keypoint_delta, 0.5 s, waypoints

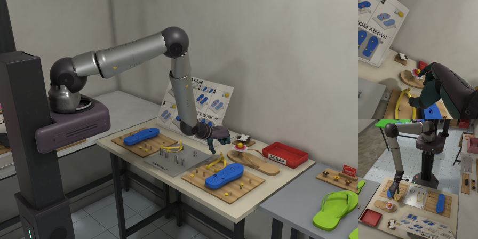R 153 714 1408, 23 93 28, 80 -34 49, 42, tips 15 8 124, 15 85 125, 7 44 74, -10 40 66, -21 39 60. Base. Camera 800, -1 38 92, 100 3 0

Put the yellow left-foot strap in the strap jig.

R477504464499485552511501480t500500500i500500500m500500500r500500500l500500499 B500500500
